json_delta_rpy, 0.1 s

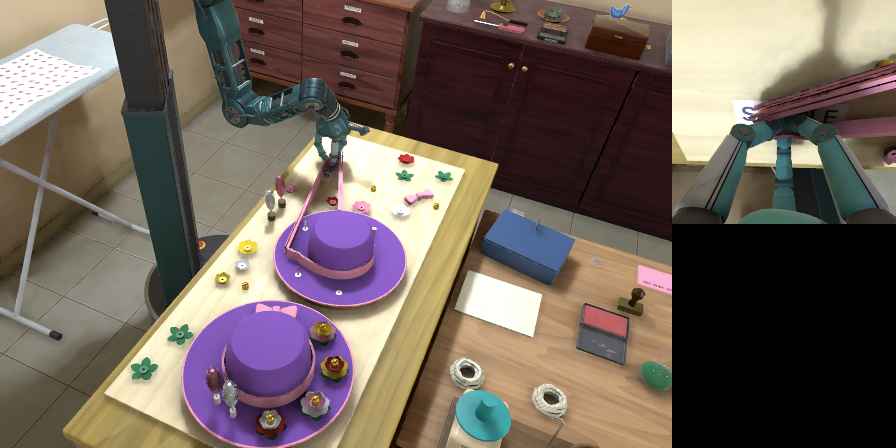R 386 -140 27, 0 0 -100, -84 -54 0, 1, tips 0 -6 154, 6 4 154, -12 7 155. Base. Camera 211 -1465 1001, 11 73 -68, 99 -10 5

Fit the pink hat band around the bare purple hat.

{"arm": {"position": {"x": -1.2, "y": -4.1, "z": 7.2}, "rotation": {"roll": 0.0, "pitch": 0.0, "yaw": -1.0}, "grip": 0.00}}
